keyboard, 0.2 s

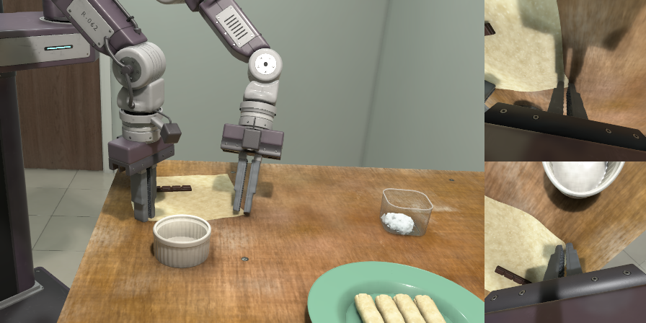R -143 429 803, 2 100 3, -53 4 -85, 7. L 30 425 844, -10 88 -46, 99 4 -15, 8. Camera 442, 3 37 93, 100 -7 0

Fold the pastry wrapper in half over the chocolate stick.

R> d2 w3 x2 L> a3 x3
